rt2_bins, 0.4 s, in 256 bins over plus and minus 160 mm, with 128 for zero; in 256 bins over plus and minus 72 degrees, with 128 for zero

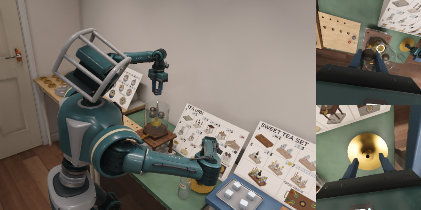R 524 -193 56, 1 0 -100, 21 -98 0, 60. L 455 199 383, 0 0 -100, 21 -98 0, 37. Base. Camera -192 -808 907, 49 74 -45, 85 -52 7

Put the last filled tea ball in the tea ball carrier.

0 128 128 128 128 128 128 116 131 84 124 128 128 128 176 128 128 128
